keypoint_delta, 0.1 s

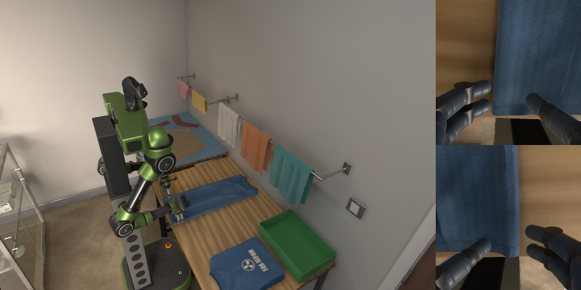R -226 1303 1148, -4 100 6, 49 7 -87, 38, tips 0 -28 145, 12 27 146, -12 27 146. L -325 1300 1358, 5 100 -5, 48 -7 -87, 38, tips 0 28 145, 12 -27 147, -12 -27 147. Base. Camera 1349, 1 54 84, 100 -3 0

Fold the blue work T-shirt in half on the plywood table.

R501513498499499504503500496t500500500i500500500m500500500 L490515496498500498498500498t500500500i500500500m500499500 B500500500
